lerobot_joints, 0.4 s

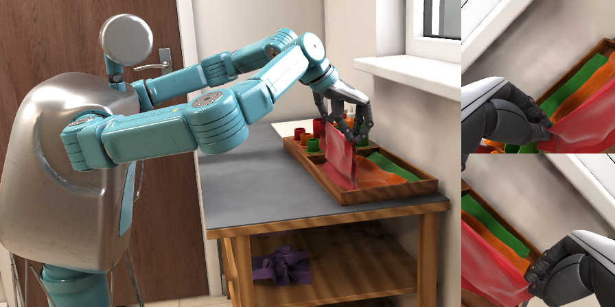R joints 123 35 -80 83 71 -80 44, 711 -185 147, 0 0 -100, 100 8 0, 0, tips 12 45 122, 22 52 124, 3 56 125. L joints 125 5 -82 66 65 -87 64, 707 5 147, 0 0 -100, -100 -8 0, 0, tips 14 -45 125, 23 -54 125, 4 -52 126. Torso joints 70. Base. Camera 396 -1242 442, 4 96 -28, 99 -7 -9
{"right_j1.pos": 123.4, "right_j2.pos": 35.5, "right_j3.pos": -80.2, "right_j4.pos": 83.4, "right_j5.pos": 71.3, "right_j6.pos": -79.8, "right_j7.pos": 43.8, "right_grip.pos": 0, "right_thumb_x.pos": 12.0, "right_thumb_y.pos": 45.5, "right_thumb_z.pos": 122.1, "right_index_x.pos": 22.4, "right_index_y.pos": 51.9, "right_index_z.pos": 124.4, "right_middle_x.pos": 3.2, "right_middle_y.pos": 55.6, "right_middle_z.pos": 125.4, "left_j1.pos": 125.3, "left_j2.pos": 5.1, "left_j3.pos": -82.1, "left_j4.pos": 65.6, "left_j5.pos": 64.6, "left_j6.pos": -87.3, "left_j7.pos": 63.6, "left_grip.pos": 0, "left_thumb_x.pos": 14.1, "left_thumb_y.pos": -45.2, "left_thumb_z.pos": 124.5, "left_index_x.pos": 22.7, "left_index_y.pos": -53.7, "left_index_z.pos": 125.0, "left_middle_x.pos": 4.4, "left_middle_y.pos": -52.0, "left_middle_z.pos": 125.9, "t1.pos": 70.4, "forward.pos": 0.0, "left.pos": 0.0, "turn_left.pos": 0.0}

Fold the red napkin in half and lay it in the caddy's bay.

{"right_j1.pos": 121.8, "right_j2.pos": 34.0, "right_j3.pos": -80.6, "right_j4.pos": 80.3, "right_j5.pos": 70.2, "right_j6.pos": -77.7, "right_j7.pos": 42.5, "right_grip.pos": 0, "right_thumb_x.pos": 19.0, "right_thumb_y.pos": 71.2, "right_thumb_z.pos": 108.8, "right_index_x.pos": 19.1, "right_index_y.pos": 33.5, "right_index_z.pos": 115.0, "right_middle_x.pos": 4.6, "right_middle_y.pos": 43.6, "right_middle_z.pos": 119.2, "left_j1.pos": 123.8, "left_j2.pos": 4.0, "left_j3.pos": -82.6, "left_j4.pos": 62.4, "left_j5.pos": 63.5, "left_j6.pos": -85.1, "left_j7.pos": 61.9, "left_grip.pos": 0, "left_thumb_x.pos": 19.3, "left_thumb_y.pos": -78.5, "left_thumb_z.pos": 107.0, "left_index_x.pos": 19.4, "left_index_y.pos": -34.8, "left_index_z.pos": 115.7, "left_middle_x.pos": 4.9, "left_middle_y.pos": -40.1, "left_middle_z.pos": 119.4, "t1.pos": 70.4, "forward.pos": 0.0, "left.pos": 0.0, "turn_left.pos": 0.0}
